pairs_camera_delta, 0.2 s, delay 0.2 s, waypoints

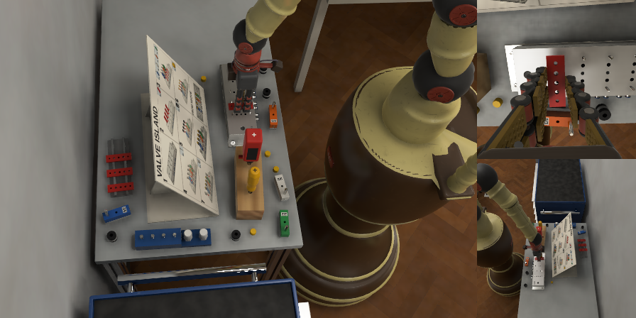R 8 -160 1414, -7 46 88, -11 -88 46, 22. Base. Camera 1280, 7 -46 -89

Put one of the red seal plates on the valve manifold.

position x=+1 y=+11 z=+22 rotation rx=+0.2 ry=-0.2 rz=+0.1 grip=-4 | base forward=+0 left=+0 turn_left=+0.0
